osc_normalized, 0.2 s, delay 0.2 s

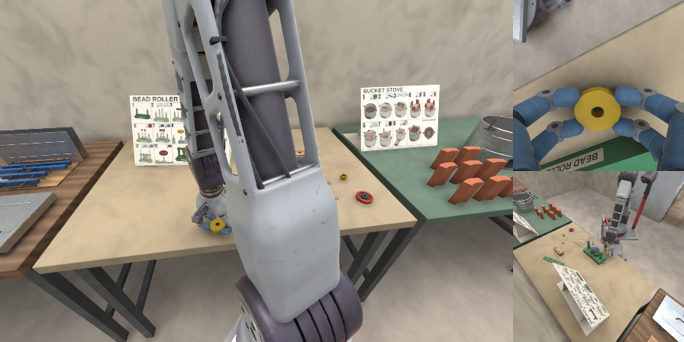R 608 -144 12, 0 0 -100, 95 30 0, 33, tips 19 -25 130, 18 24 130, -18 22 130, -18 -24 130. Head -56 37. Camera 283 118 530, 45 -66 -60, -82 -57 0

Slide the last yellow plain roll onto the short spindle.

[0.035, -0.146, 0.311, -0.002, -0.003, -0.337, 0.70, 0.000, 0.000, 0.000, 0.000, 0.000, 0.000, 0.000, 0.000, 0.000, 0.000, 0.000, 0.000, 0.000, 0.000]
